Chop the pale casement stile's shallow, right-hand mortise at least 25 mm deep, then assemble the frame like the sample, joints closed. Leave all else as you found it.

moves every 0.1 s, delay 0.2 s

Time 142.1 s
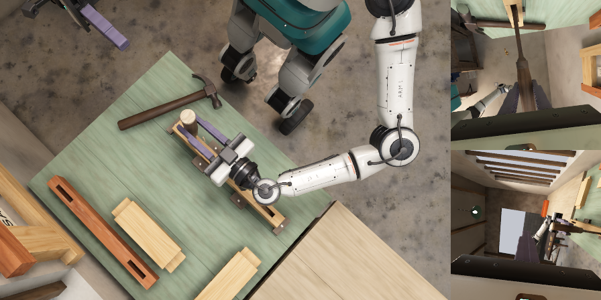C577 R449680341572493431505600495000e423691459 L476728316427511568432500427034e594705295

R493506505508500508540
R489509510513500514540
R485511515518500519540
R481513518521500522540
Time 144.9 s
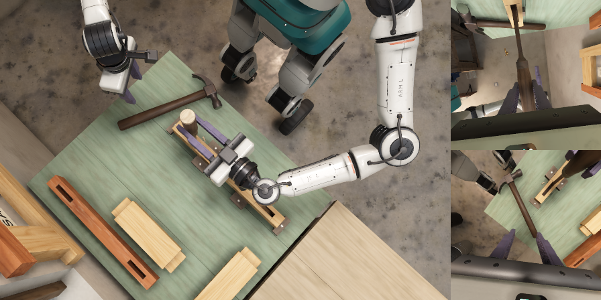C577 R442740339500600500488500401058e426671413 L476728316427512568432500427034e594704295

R502544497499474500500 L501505500
R500536499499481500500
R500524500500488500500
R500512499500495500500
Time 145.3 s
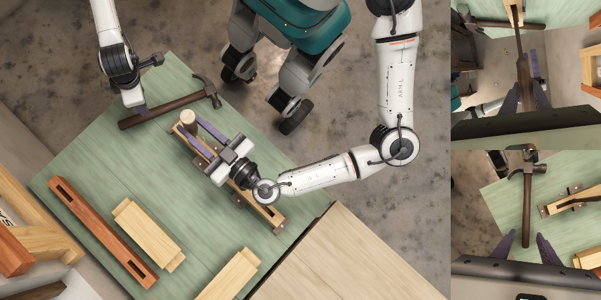C577 R443760337500600500533500406058e429681410 L476728316427512568432500427034e594704295

hold
R499500500500500500500
hold
hold
hold
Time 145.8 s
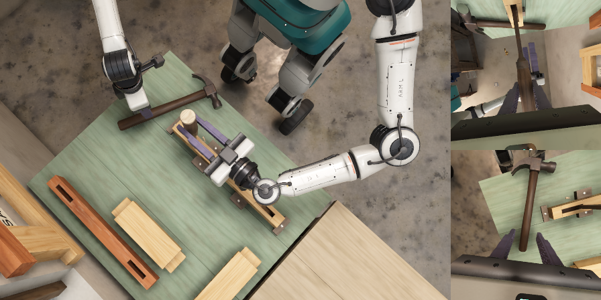C577 R443763337500600500538500407058e430682410 L476728316427511568432500427034e594704295

L500504500
R500501500
R499502499 L500505500
hold
L501504500
hold
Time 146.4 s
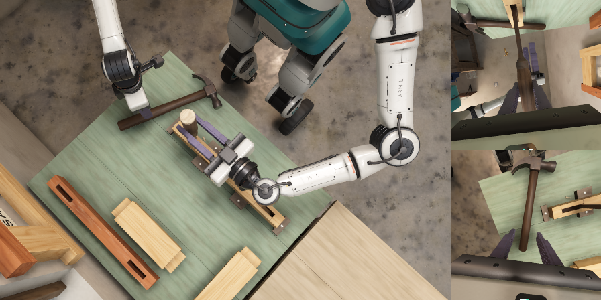C577 R443763337500600500538500407058e430683410 L476728316427512568432500427034e594704295

R500500500
R500504500500500500489
R500511500
R501520500
R500527500 L500505500
R500530500
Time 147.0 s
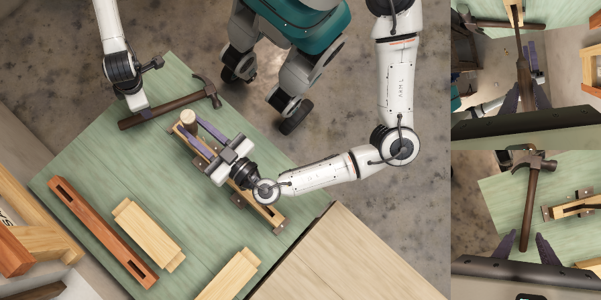C577 R443767337500600500538500407047e431685409 L476728316427512568432500427034e594704295

R500530499499499500500
R500528499 L501504500
R500524500
R500517500
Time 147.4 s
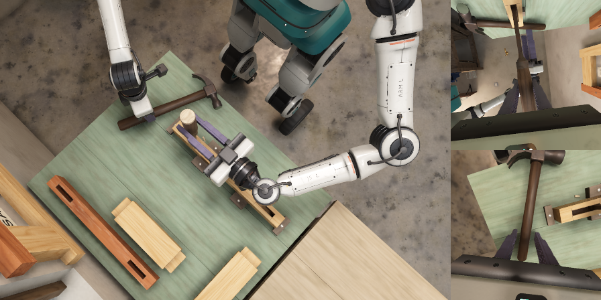C577 R443778337500600500538500408047e432690408 L476728316427512568432500427034e594704295

R500511500
R500506500
L500505500
hold
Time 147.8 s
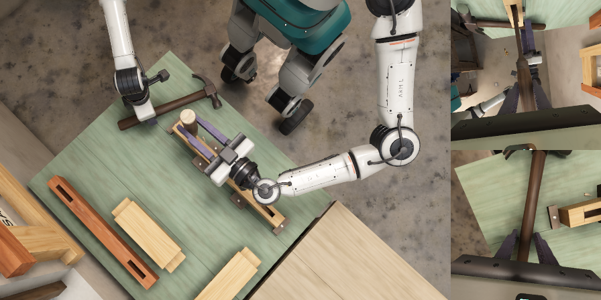C577 R443786337500600500539500408047e434694408 L476728316427512568432500427034e594704295

R499500499500500500460
R499500499500500500460
R500500500500500500460
R500500500 L501504500
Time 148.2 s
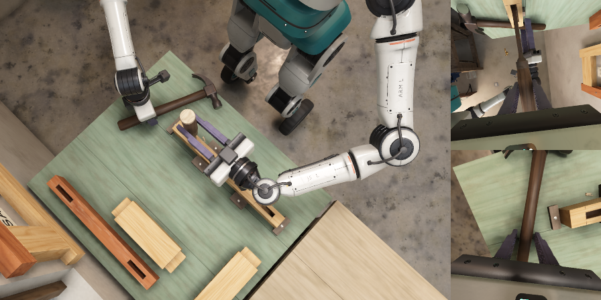C577 R443787337500600500539500408047e435694408 L476728316427512568432500427034e594704295

R499500500500500500463
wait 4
L500505500
hold
hold
R496500498
R492500496500498500500
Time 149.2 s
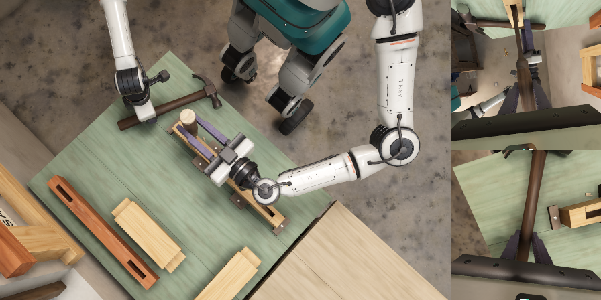C577 R443787337500600500539500408032e435694408 L476728316427512568432500427034e594704295

R486499494501496500500
R483499493501494501500
R480499493500492501500
R480500495500490500500
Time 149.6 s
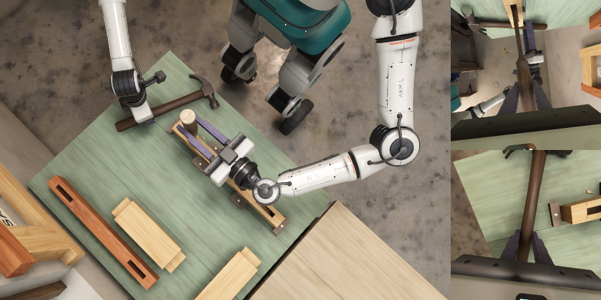C577 R439786335501600500542500409032e436694405 L476728316427512568432500427034e594704295

R481500496500489500500
R483500496500488501500
R483500496500488501500
R484500496500489501500
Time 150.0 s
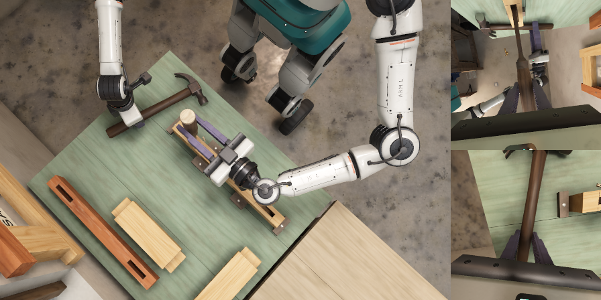C577 R432786333501600500551500414032e437694404 L476728316427512568432500427034e594704295

R488500497500491501500
R492500498500493501500
R495500499
hold
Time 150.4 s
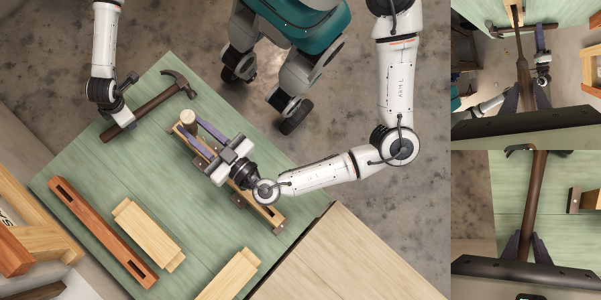C577 R426786332500600500563500422033e439693401 L476728316427512568432500427034e594704295

hold
hold
R498495499
R496489497499499501500
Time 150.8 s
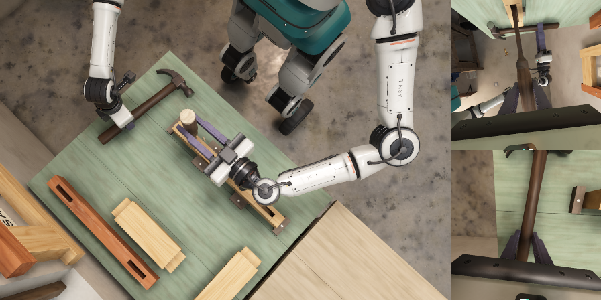C577 R425786331500600500565500424032e439693401 L476728316427512568432500427034e594704295

R493479493498500502500
R491471491498501502500
R490465491497501503500
R491464492497501503500
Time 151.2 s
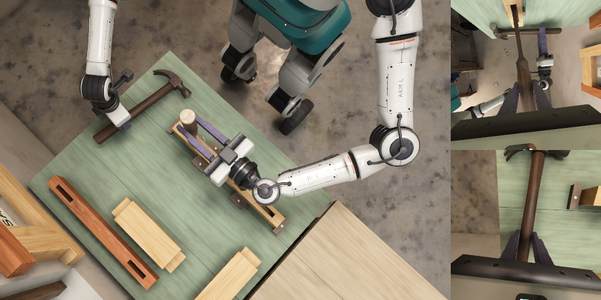C577 R423780330497600498565500424032e438691401 L476728316427512568432500427034e594704295

R492464493497500503500
R495464494497500503500
R497463497496500504500
R500464500496500504500
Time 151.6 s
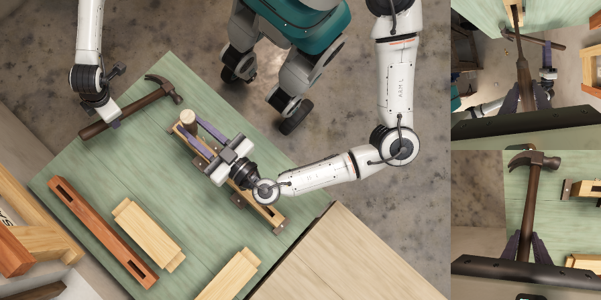C577 R419762326491599493564501423032e433681404 L476728316427512568432500427034e594704295

R504466504497500504500
R509469508497500504500
R515473512497500504500
R520477516497500503500
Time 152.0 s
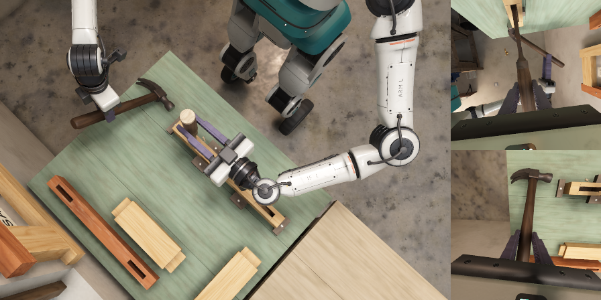C577 R420748327485598488565500424032e429675409 L476728316428512568432500427034e594704295

R523481519497500503500
R524484521498500503500
R526487522498500502500
R527490522498500502500
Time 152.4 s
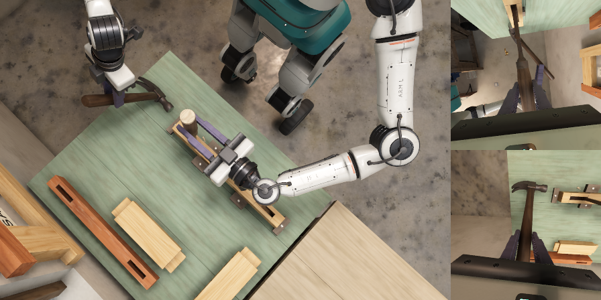C577 R429739335479596483565500424032e424669418 L476728316428512568432500427034e594704295

R528494523499500502500e497492511
R528497523499500502500
R528499523499500501500
R526502521500500501500 L500504499
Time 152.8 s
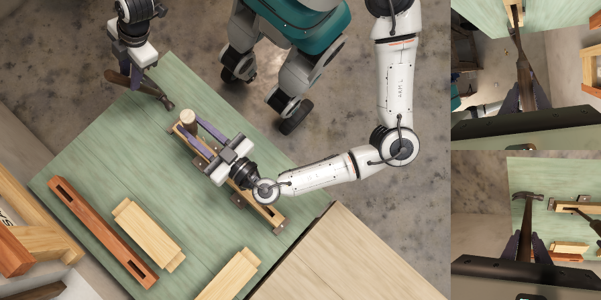C577 R440733344474594478564500423032e422665424 L476728316428512568432500427034e594705295

R519503516500500500500
R513504511500500500500
hold
R502504502 L501505500
